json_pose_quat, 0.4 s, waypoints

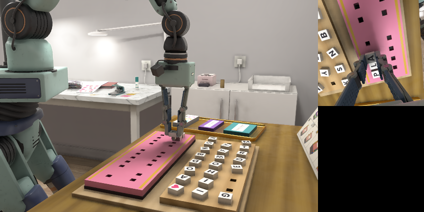R 458 -139 72, -1 0 -100, -92 40 1, 22. Base. Camera 385 -993 307, 4 98 -20, 100 -4 0
{"arm": {"position": [0.458, -0.139, 0.072], "rotation": [0.003, 0.548, -0.836, -0.004], "gripper": 0.022}, "base": [0.000, 0.000, 0.000]}

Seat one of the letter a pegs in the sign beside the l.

{"arm": {"position": [0.459, -0.139, 0.055], "rotation": [0.000, 0.548, -0.836, -0.002], "gripper": 0.014}}
